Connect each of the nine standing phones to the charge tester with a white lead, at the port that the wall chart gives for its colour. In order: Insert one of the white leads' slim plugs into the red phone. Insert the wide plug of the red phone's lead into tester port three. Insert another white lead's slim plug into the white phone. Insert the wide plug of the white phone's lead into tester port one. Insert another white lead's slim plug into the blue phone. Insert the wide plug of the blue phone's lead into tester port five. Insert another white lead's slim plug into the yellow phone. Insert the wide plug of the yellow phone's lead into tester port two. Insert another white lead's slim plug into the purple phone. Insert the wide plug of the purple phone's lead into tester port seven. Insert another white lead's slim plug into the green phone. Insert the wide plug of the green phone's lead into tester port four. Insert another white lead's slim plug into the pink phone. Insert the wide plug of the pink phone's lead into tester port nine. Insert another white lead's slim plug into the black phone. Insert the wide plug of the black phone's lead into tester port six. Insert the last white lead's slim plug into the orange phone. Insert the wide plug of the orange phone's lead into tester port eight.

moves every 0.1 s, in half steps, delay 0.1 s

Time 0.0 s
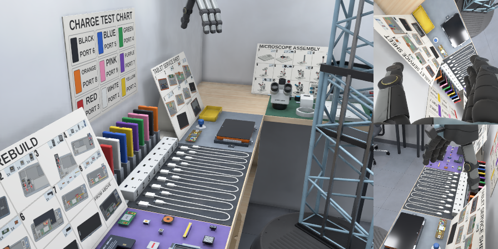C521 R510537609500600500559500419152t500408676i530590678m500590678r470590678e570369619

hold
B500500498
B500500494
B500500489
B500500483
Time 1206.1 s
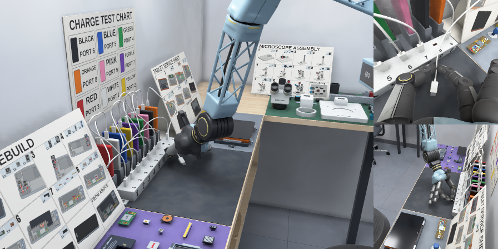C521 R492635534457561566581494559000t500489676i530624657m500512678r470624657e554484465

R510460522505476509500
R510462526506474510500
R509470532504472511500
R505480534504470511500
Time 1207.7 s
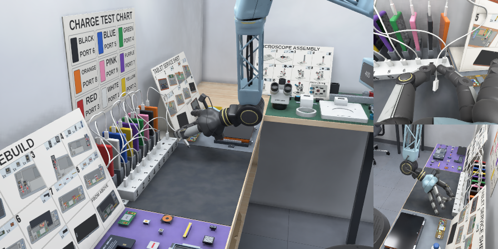C521 R495624546418544537541500591000t500489676i530624657m500512678r470624657e549482488

hold
R495502491500498500500
R487504477500496500500
R480504465500496500500
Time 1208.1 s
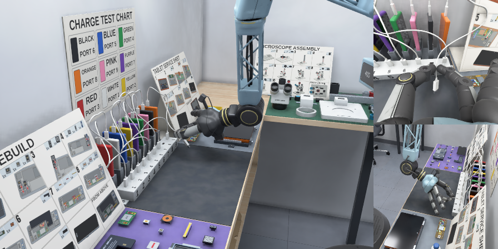C521 R495624546418544536540500592000t500489676i530624657m500512678r470624657e549483488

R480504461500496500500
R478506462500496500500e502506476
R475512464e500510472
R473514465
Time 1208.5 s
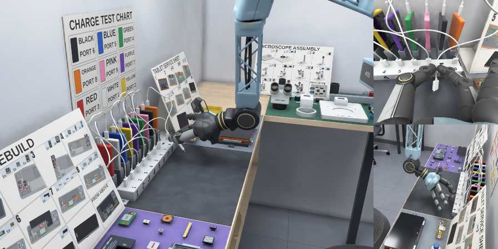C521 R490625538417544534537500593000t500489676i530624657m500512678r470624657e549483484

R475514464
R480510472
R490506487
hold
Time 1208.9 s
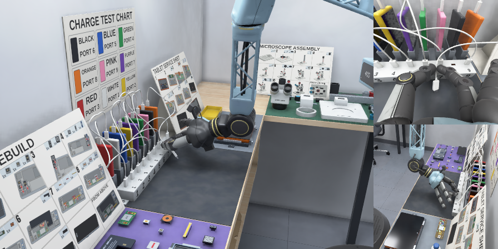C521 R485628531417544534537500593000t500489676i530624657m500512678r470624657e549486479

hold
hold
hold
hold
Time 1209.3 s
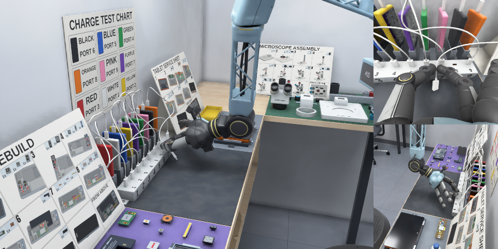C521 R485628530417544533537500593000t500489676i530624657m500512678r470624657e549486479

hold
R495500482499498498500
R489502467497494495500
R485502460497494495500
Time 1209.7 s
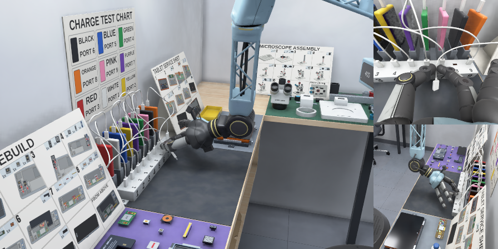C521 R484628529417545533537500593000t500489676i530624657m500512678r470624657e549485479

R485504460499494494500e507492480
R486504459499494494500e508492477
R487502461499494494500
R490506471498496497500
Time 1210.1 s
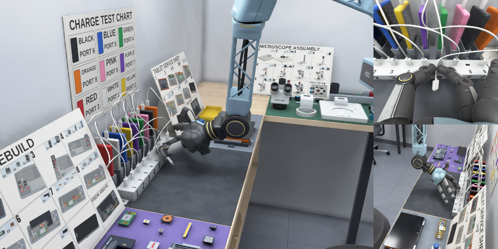C521 R481629520417548528532500595000t500489676i530624657m500512678r470624657e551484475

R494512481
R495510487
R496504493
hold
